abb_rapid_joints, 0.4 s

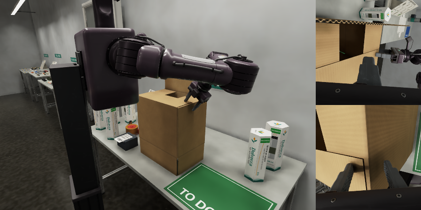R joints 76 35 -79 97 -68 14 -42, 460 8 412, -13 57 -81, 19 -79 -58, 56. L joints 61 82 -43 104 -73 38 -43, 476 283 561, 22 -73 -65, 15 -63 76, 0. Torso joints 946. Base. Camera -127 -744 725, 44 84 -32, 88 -47 -3
T_ROB_R: MoveAbsJ [76.5,35.5,-78.9,97.0,-67.9,13.5,-42.1], vmax, fine, tool0;
T_ROB_R: g_MoveTo 56.2;
T_ROB_L: MoveAbsJ [60.8,82.2,-43.5,103.7,-72.8,37.8,-43.1], vmax, fine, tool0;
T_ROB_L: g_MoveTo 0.0;
Set_torso [945.7];
Set_base [0.0,0.0,0.0];

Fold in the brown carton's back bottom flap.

T_ROB_R: MoveAbsJ [76.2,35.0,-79.5,96.7,-68.0,12.9,-42.0], vmax, fine, tool0;
T_ROB_R: g_MoveTo 55.4;
T_ROB_L: MoveAbsJ [85.2,63.3,-62.6,90.6,-79.6,27.1,-40.6], vmax, fine, tool0;
T_ROB_L: g_MoveTo 0.1;
